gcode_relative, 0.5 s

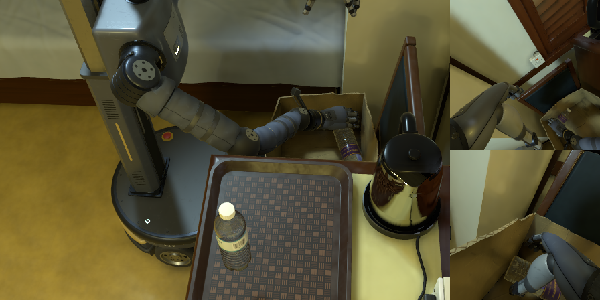R 589 71 552, 19 34 -92, 91 29 29, 87, tips 15 -5 124, 21 97 125, 4 98 125, -13 98 122, -27 98 106. L 547 -28 1124, 0 0 -100, -100 0 0, 96, tips 15 12 123, 21 -106 124, 4 -106 125, -13 -107 122, -28 -104 102. Camera 560 -1222 2189, -17 57 -81, 98 13 -11

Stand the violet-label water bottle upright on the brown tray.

T1 G91 G1 X22.0 Y-42.1 Z-41.5 A-0.5 B-0.9 C-1.8 S77.6
T1 M100 (thumb) 0.1 3.7 0.5
T1 M100 (index) 0.0 -1.8 0.6
T1 M100 (middle) 0.0 -4.2 0.0
T1 M100 (ring) 0.0 -3.0 0.0
T1 M100 (little) 0.1 -2.5 0.9
